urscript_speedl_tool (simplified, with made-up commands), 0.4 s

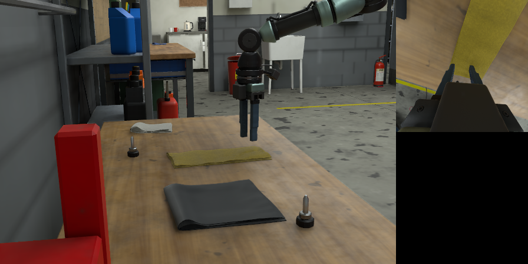R 125 290 1126, -1 100 1, -45 -1 89, 35. Camera 1104, -1 24 97, 100 3 0

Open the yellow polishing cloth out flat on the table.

speedl(in_tool([-0.046, -0.036, 0.018, -0.01, -0.02, 0.47]), a=5)
rq_move(142)
